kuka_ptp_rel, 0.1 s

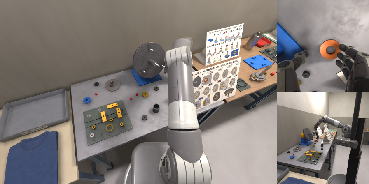R joints -1 66 -29 57 14 76 60, 771 -133 924, 2 8 -100, -34 -94 -8, 94, tips 0 -60 176, 30 58 178, 0 58 178, -30 58 178. Torso joints 834. Base. Head 0 54. Camera 13 157 1694, 59 0 -81, 0 -100 0

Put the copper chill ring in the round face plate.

PTP_REL {A1 0.00, A2 0.33, A3 0.09, A4 -0.11, A5 0.17, A6 -0.29, A7 0.13}
GRIP(94.5)
